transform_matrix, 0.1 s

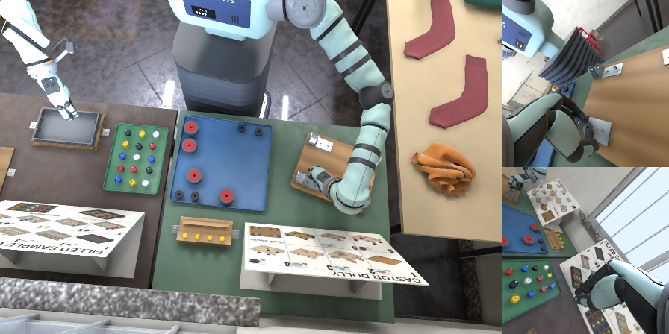R 470 -299 219, 14 10 -98, 81 57 17, 0, tips 12 34 104, 18 42 105, 4 41 105. L 440 394 48, 0 -1 -100, 69 72 -1, 6, tips 14 -25 91, 15 -50 91, 6 -38 53. Base. Camera 794 206 1065, -33 -2 -94, -22 97 6
right matrix: -0.575 0.806 0.144 0.470 0.818 0.566 0.099 -0.299 -0.002 0.175 -0.985 0.219; gripper: 0.000; thumb: 0.012 0.034 0.104; index: 0.018 0.042 0.105; middle: 0.004 0.041 0.105
left matrix: -0.724 0.690 0.001 0.440 0.690 0.724 -0.011 0.394 -0.009 -0.007 -1.000 0.048; gripper: 0.006; thumb: 0.014 -0.025 0.091; index: 0.015 -0.050 0.091; middle: 0.006 -0.038 0.053
base: 0.000 0.000 0.000

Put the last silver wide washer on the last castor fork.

right matrix: -0.574 0.806 0.144 0.469 0.819 0.566 0.100 -0.299 -0.001 0.175 -0.985 0.219; thumb: 0.013 0.038 0.103; index: 0.017 0.039 0.105; middle: 0.004 0.040 0.105
left matrix: -0.722 0.692 -0.002 0.436 0.692 0.722 -0.006 0.399 -0.003 -0.006 -1.000 0.038; gripper: 0.000; thumb: 0.015 -0.033 0.087; index: 0.016 -0.043 0.088; middle: 0.006 -0.038 0.052
